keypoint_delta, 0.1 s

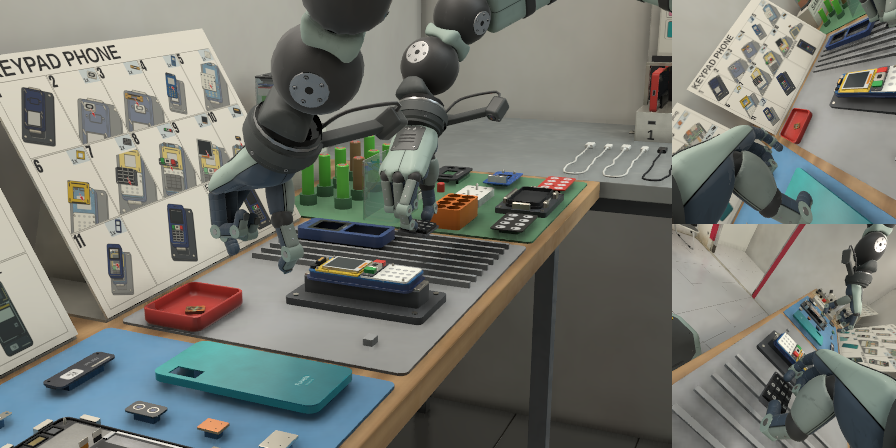R 90 301 1028, 7 100 -5, -45 -1 -89, 18, tips 14 18 91, 14 60 92, 6 37 57, -8 35 51. L -74 256 787, 0 100 -1, 69 0 -72, 40, tips 13 -3 97, 13 -76 98, 5 -36 62, -8 -34 55. Base. Camera 354, -1 28 96, 100 2 0

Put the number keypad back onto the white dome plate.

R487501456494500487508500513t500503499i500497498m500500500r500500500 L500500500t500500500i500500499m500500500r500500500 B500500500
